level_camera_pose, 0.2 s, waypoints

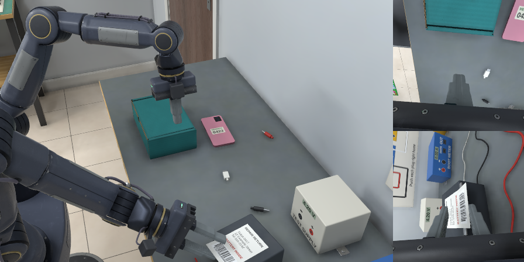R 24 716 518, 89 43 -15, -46 85 -27, 34. L -67 635 872, 6 99 -16, 94 0 33, 0. Base. Camera 810, -1 61 79, 100 2 0
R506679379589543485454585473034 L483659468506599484594500533000 B500500500

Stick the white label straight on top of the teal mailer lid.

R507679380589543486455585473000
